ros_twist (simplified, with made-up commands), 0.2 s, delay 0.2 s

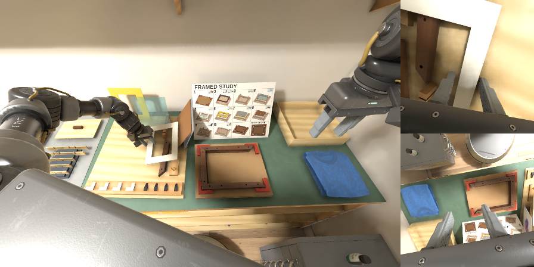R 450 -170 461, 0 0 -100, -42 91 0, 50. L 505 450 31, 15 -19 -97, -37 90 -23, 43. Base. Head 20 52. Camera 122 25 763, 58 21 -79, 34 -94 0

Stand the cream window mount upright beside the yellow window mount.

right_twist: {linear: {x: 0.000, y: 0.000, z: 0.000}, angular: {x: 0.00, y: 0.00, z: 0.00}}
right_gripper: {position: 0.050}
left_twist: {linear: {x: 0.000, y: 0.001, z: -0.001}, angular: {x: 0.01, y: -0.04, z: 0.00}}
left_gripper: {position: 0.003}
cmd_vel: {linear: {x: 0.000, y: 0.000}, angular: {z: 0.00}}
head: {pan: 0.00, tilt: 0.00}
